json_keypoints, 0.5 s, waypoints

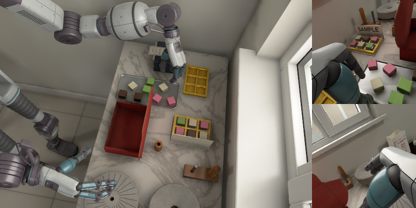R 544 -71 972, 47 73 -50, 87 -48 11, 119, tips 21 -14 152, 30 130 154, 6 130 155. L 601 414 874, -11 -20 -97, -86 51 -1, 26, tips 21 -26 153, 22 -90 155, 8 -55 93. Base. Camera 749 -189 1792, -14 44 -89, 92 38 5
{"right": {"points": [488.0, -158.7, 1031.5, 483.3, -37.7, 964.0, 604.5, -104.1, 979.7], "thumb": [21.3, -13.5, 151.9], "index": [29.9, 129.6, 153.6], "middle": [5.7, 130.2, 154.5]}, "left": {"points": [614.3, 437.9, 990.9, 581.1, 425.7, 874.0, 620.4, 402.2, 874.2], "thumb": [21.2, -26.1, 153.4], "index": [22.2, -90.1, 155.2], "middle": [8.2, -54.6, 93.0]}, "base": [0.0, 0.0, 0.000]}

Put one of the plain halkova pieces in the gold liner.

{"right": {"points": [488.3, -158.6, 1031.5, 483.6, -37.6, 964.0, 604.7, -104.0, 979.7]}, "left": {"points": [613.2, 407.8, 960.1, 579.1, 396.8, 843.3, 617.5, 372.0, 843.3], "thumb": [21.1, -26.2, 153.4], "index": [22.1, -89.9, 155.2], "middle": [8.2, -54.7, 93.1]}}
